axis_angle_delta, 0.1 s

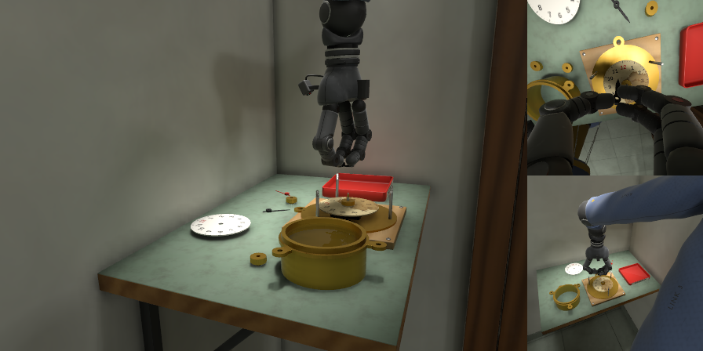R 670 9 123, 0 0 -100, 51 -86 0, 2, tips 0 -12 158, 15 12 161, -15 12 161. Base. Camera 41 374 279, 92 -31 -23, -33 -94 -3

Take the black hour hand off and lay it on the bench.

position: -1.9 5.1 0.2; rotation: 0.00 0.00 -1.00 20.4; gripper: 0.1; thumb: 0.0 0.2 -0.1; index: 0.0 -0.3 -0.2; middle: 0.0 -0.2 -0.2
